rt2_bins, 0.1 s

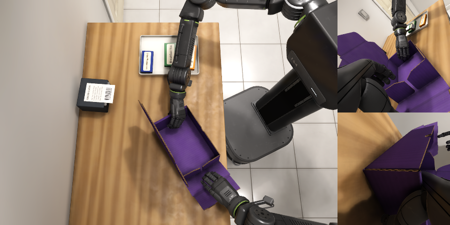R 551 -109 19, 57 11 -81, -2 99 12, 23, tips 13 21 104, 18 56 105, 3 57 105, -10 58 102, -23 60 92. L 527 181 172, 8 -13 -99, -20 97 -14, 68, tips 12 1 104, 18 -80 106, 3 -80 105, -10 -82 102, -23 -81 90. Base. Camera 666 109 1056, -11 -24 -96, -90 43 0

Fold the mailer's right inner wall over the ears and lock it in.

0 128 128 128 128 128 128 176 128 128 128 128 128 128 128 128 128 128 128 128 128 128 128 124 144 122 128 128 128 38 128 128 128 128 128 128 128 128 128 128 128 128 128 128 128 128 128 128
